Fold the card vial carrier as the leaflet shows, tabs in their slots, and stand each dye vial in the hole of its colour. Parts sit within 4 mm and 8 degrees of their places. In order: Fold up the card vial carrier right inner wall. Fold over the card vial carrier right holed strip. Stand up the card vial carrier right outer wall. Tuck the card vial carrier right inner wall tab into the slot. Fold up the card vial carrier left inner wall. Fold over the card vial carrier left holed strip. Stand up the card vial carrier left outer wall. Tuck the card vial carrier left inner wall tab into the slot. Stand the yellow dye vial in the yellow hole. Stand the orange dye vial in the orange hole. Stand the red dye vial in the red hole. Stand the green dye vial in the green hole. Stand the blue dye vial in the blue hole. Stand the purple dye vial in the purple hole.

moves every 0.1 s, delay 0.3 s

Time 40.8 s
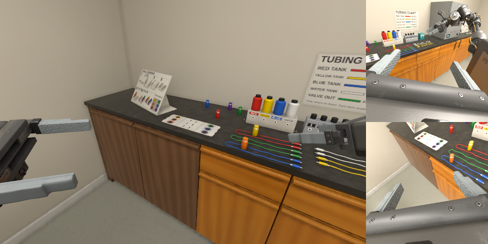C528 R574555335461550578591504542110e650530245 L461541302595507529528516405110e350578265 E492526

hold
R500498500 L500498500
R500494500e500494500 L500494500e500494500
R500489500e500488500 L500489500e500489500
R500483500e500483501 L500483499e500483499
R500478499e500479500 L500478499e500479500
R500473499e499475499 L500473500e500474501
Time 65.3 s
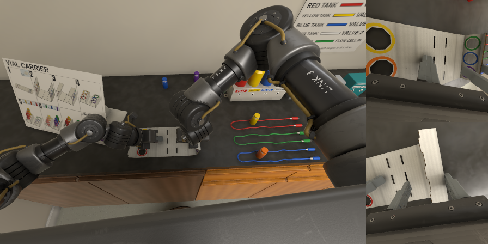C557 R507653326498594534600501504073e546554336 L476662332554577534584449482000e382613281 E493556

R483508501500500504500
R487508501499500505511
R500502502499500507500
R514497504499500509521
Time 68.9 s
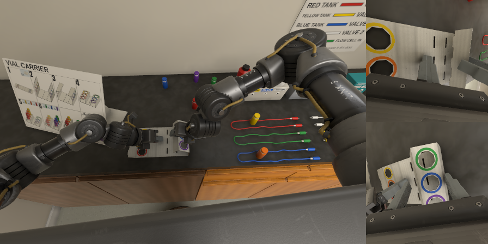C557 R497654331465587533593536503073e570565336 L476662332554577534584449482000e382613281 E493556

hold
R498500502500500501489
hold
hold
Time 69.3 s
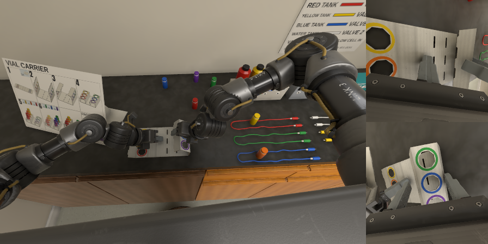C557 R498653331460585533591541503073e577566335 L476662332554577534584449482000e382613281 E493556

hold
hold
hold
R500501501500500498500
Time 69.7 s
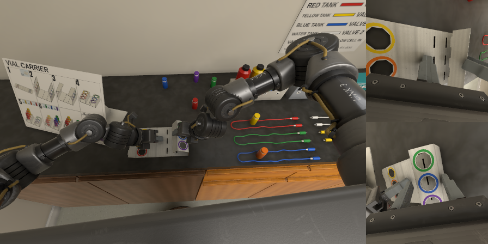C557 R498653331460585533591542503063e578567335 L476662332554577534584449482000e382613281 E493556

R501501501500500494495
R500502501500500491500
R498503501500500488492
R498504501500500486500
R498504502500500486497
R499505502500501486500
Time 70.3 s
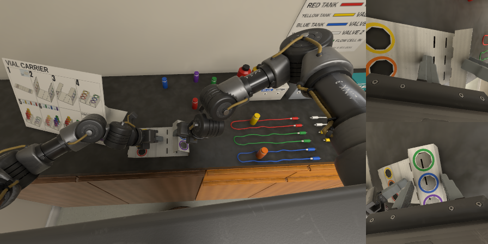C557 R498654331466588534593535503058e572564336 L476662332554577534584449482000e382613281 E493556

R499505502501501486497
R499505502501500486500
R499504502501500487500
R499503502500500492500
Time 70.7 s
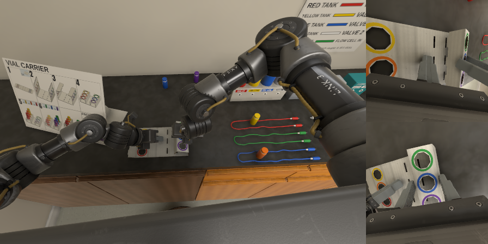C557 R498655331483593534598517503053e555559337 L476662332554577534584449482000e382613281 E493556

hold
hold
hold
L500501502500500500500
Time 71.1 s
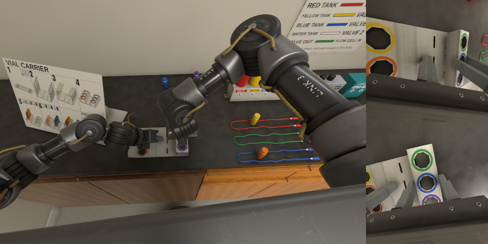C557 R498656331499594535600500503051e542557335 L477662332555577534584448482000e383614281 E493556

hold
hold
hold
hold
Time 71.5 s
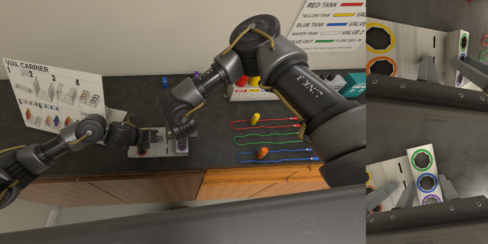C557 R498656331499594534600500503051e541557335 L476662332554577534584449482000e382613281 E493556

L500510500499500501500
R500502501 L500516499498501502500
L500516499
hold
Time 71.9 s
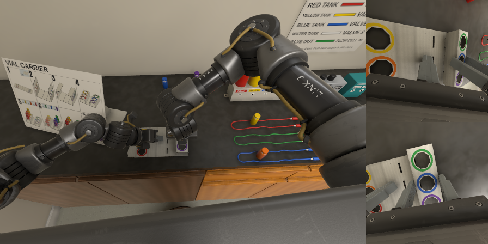C557 R498656331499594534600500503051e541557334 L476662332555576534584448482000e382613280 E493556

hold
R499504502499500500497
R498506502499500501496
R498509502499500501509
